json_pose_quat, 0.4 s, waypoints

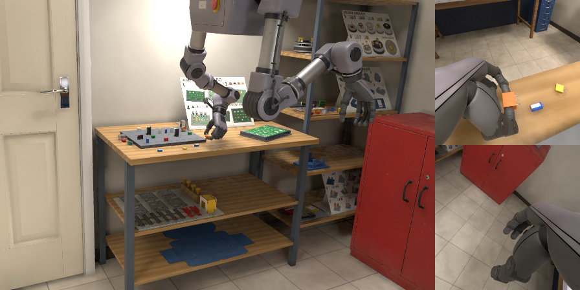R 313 -288 283, -21 -5 -98, 98 0 -21, 60, tips 15 9 125, 24 84 126, 5 84 125, -14 85 122, -36 84 110. L 189 445 35, -50 11 -86, 2 99 12, 11, tips 15 -27 108, 22 -63 109, 5 -44 68, -12 -41 60, -27 -39 55. Base. Camera -774 -1264 564, 49 83 -27, 87 -50 6
{"right": {"position": [0.313, -0.288, 0.283], "rotation": [0.055, -0.701, -0.704, 0.093], "gripper": 0.060, "thumb": [0.015, 0.009, 0.125], "index": [0.024, 0.084, 0.126], "middle": [0.005, 0.084, 0.125], "ring": [-0.014, 0.085, 0.122], "little": [-0.036, 0.084, 0.110]}, "left": {"position": [0.189, 0.445, 0.035], "rotation": [0.260, 0.005, -0.964, -0.060], "gripper": 0.011, "thumb": [0.015, -0.027, 0.108], "index": [0.022, -0.063, 0.109], "middle": [0.005, -0.044, 0.068], "ring": [-0.012, -0.041, 0.060], "little": [-0.027, -0.039, 0.055]}, "base": [0.000, 0.000, 0.000]}

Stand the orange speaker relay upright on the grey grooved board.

{"right": {"position": [0.313, -0.287, 0.283], "rotation": [0.055, -0.701, -0.705, 0.092], "thumb": [0.015, 0.010, 0.124], "ring": [-0.015, 0.086, 0.122]}, "left": {"position": [0.159, 0.485, 0.051], "rotation": [0.312, 0.115, -0.922, -0.197], "gripper": 0.006, "thumb": [0.016, -0.030, 0.108], "index": [0.022, -0.060, 0.108], "middle": [0.005, -0.044, 0.067], "ring": [-0.011, -0.041, 0.061]}, "base": [-0.001, 0.000, 0.000]}
